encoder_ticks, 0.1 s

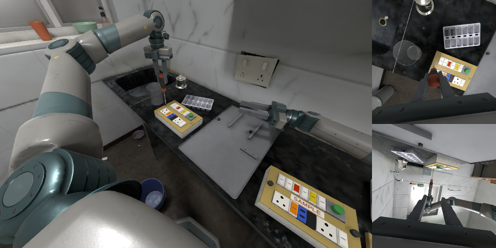R joints 81 27 -97 77 5 50 -107, 655 82 1036, -17 99 0, -99 -17 -1, 46. L joints 110 63 -96 83 -82 102 -143, 606 521 1065, 0 -1 -100, 29 -96 1, 30. Torso joints 660. Base. Camera 123 46 1388, 59 39 -71, 55 -84 0
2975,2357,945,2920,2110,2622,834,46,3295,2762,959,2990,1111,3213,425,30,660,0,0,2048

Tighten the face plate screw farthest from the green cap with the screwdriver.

2976,2358,945,2922,2110,2622,834,46,3303,2758,959,2984,1113,3223,558,20,660,0,0,2048
